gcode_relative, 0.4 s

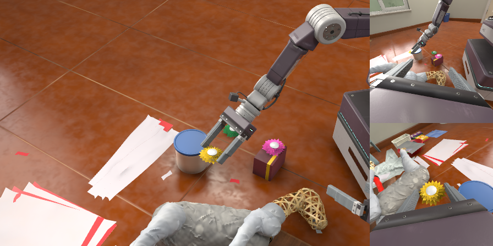R 689 -62 191, 73 35 -58, 38 -92 -6, 78. L 411 270 342, 26 -89 -38, -94 -13 -31, 110. Camera 905 931 1287, -10 -72 -69, -98 17 -4

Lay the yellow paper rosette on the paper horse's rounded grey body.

T1 G91 G1 X3.9 Y94.5 Z6.5 A3.0 B-0.1 C5.4 S74.7
T2 G91 G1 X-0.1 Y0.1 Z0.0
